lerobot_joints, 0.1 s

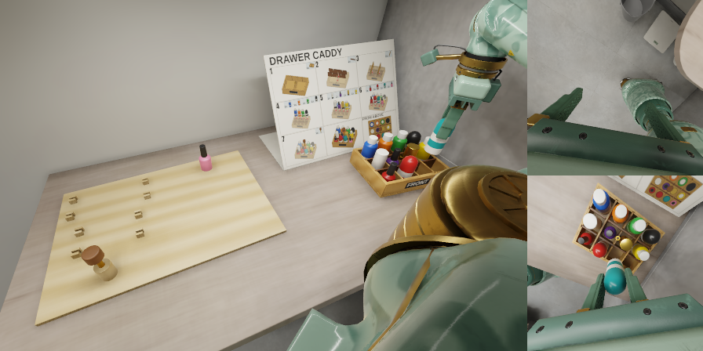R joints 105 127 -76 93 140 -137 9, 142 -687 996, -1 0 -100, 15 -99 0, 34. L joints 148 75 -122 134 143 -113 82, 362 317 997, 0 1 -100, -18 -98 -1, 110. Torso joints 244. Base. Head -52 42. Camera 159 -66 1285, 46 -58 -67, -78 -62 0
{"right_j1.pos": 105.4, "right_j2.pos": 126.7, "right_j3.pos": -75.6, "right_j4.pos": 93.3, "right_j5.pos": 140.5, "right_j6.pos": -137.1, "right_j7.pos": 9.4, "right_grip.pos": 30, "left_j1.pos": 147.9, "left_j2.pos": 75.5, "left_j3.pos": -121.7, "left_j4.pos": 133.9, "left_j5.pos": 143.5, "left_j6.pos": -113.1, "left_j7.pos": 82.4, "left_grip.pos": 100, "t1.pos": 244.5, "forward.pos": 0.0, "left.pos": 0.0, "turn_left.pos": 0.0, "pan.pos": -51.5, "tilt.pos": 42.0}

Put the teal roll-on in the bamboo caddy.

{"right_j1.pos": 106.0, "right_j2.pos": 126.7, "right_j3.pos": -76.4, "right_j4.pos": 93.3, "right_j5.pos": 139.7, "right_j6.pos": -136.7, "right_j7.pos": 9.0, "right_grip.pos": 22, "left_j1.pos": 147.9, "left_j2.pos": 75.4, "left_j3.pos": -121.7, "left_j4.pos": 133.9, "left_j5.pos": 143.5, "left_j6.pos": -113.1, "left_j7.pos": 82.5, "left_grip.pos": 100, "t1.pos": 244.5, "forward.pos": 0.0, "left.pos": 0.0, "turn_left.pos": 0.0, "pan.pos": -51.5, "tilt.pos": 42.0}
